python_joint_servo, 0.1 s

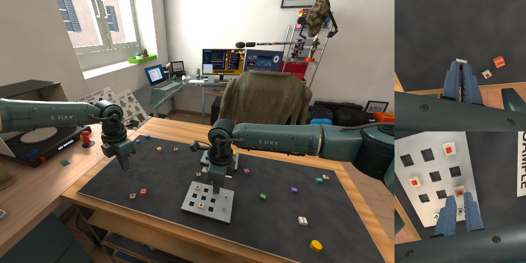R joints 90 21 -99 91 -90 81 -5, 468 -50 62, 0 0 -100, 96 -26 0, 13. L joints 109 42 -124 85 -74 72 3, 523 270 88, 0 1 -100, -56 -83 -1, 5. Torso joints 366. Base. Camera 119 3 495, 84 3 -53, 3 -100 0
right.servo_j([1.566, 0.364, -1.725, 1.580, -1.577, 1.416, -0.088])
right.gripper.move(0.013)
left.servo_j([1.898, 0.729, -2.157, 1.490, -1.290, 1.249, 0.044])
left.gripper.move(0.005)
torso.move(0.366)
base.move(0.000, 0.000, 0.000)

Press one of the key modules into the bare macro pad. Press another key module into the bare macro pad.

right.servo_j([1.611, 0.477, -1.707, 1.716, -1.553, 1.451, -0.104])
left.servo_j([1.917, 0.653, -2.148, 1.570, -1.283, 1.233, 0.250])
left.gripper.move(0.000)
torso.move(0.367)
